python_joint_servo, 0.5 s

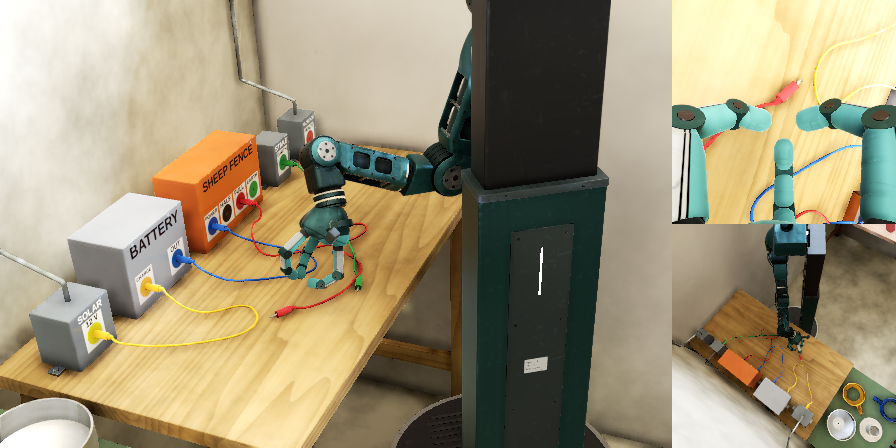R joints -95 12 102 38 -110 45, -48 426 57, -23 52 -82, 62 73 29, 26, tips 0 -21 136, 18 11 136, -19 11 136. Torso joints 682. Base. Camera -1497 538 983, 87 -11 -49, -16 -98 -6
arm.servo_j([-1.656, 0.209, 1.778, 0.665, -1.926, 0.777])
arm.gripper.move(0.026)
arm.move_thumb(0.000, -0.021, 0.136)
arm.move_index(0.018, 0.011, 0.136)
arm.move_middle(-0.019, 0.011, 0.136)
torso.move(0.682)
base.move(0.000, 0.000, 0.000)

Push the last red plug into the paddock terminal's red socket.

arm.servo_j([-1.671, 0.274, 1.554, 0.639, -1.826, 0.694])
arm.gripper.move(0.020)
arm.move_thumb(0.000, -0.018, 0.135)
arm.move_index(0.015, 0.008, 0.135)
arm.move_middle(-0.015, 0.009, 0.135)
